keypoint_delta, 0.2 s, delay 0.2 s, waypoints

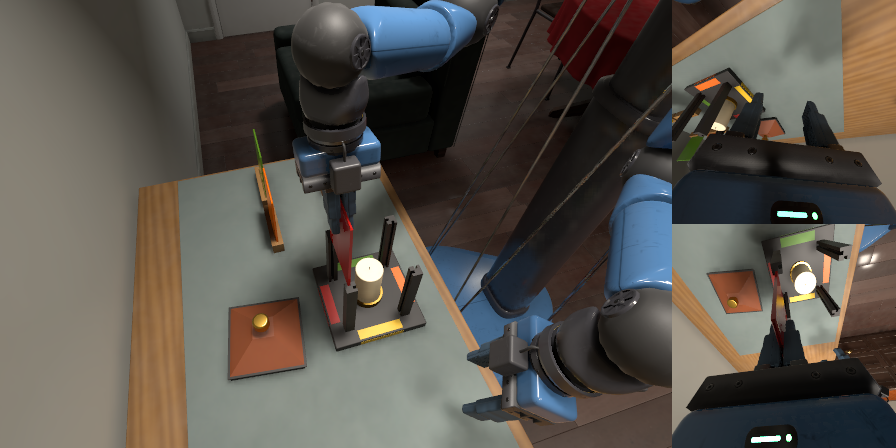R 5 396 325, 5 98 -17, 96 0 28, 8. L 181 499 140, -33 94 10, -29 0 -96, 56. Base. Camera 661, 0 78 63, 100 0 0

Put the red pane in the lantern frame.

R500500500507500502492500498 L499500501502501498500501498 B500500500
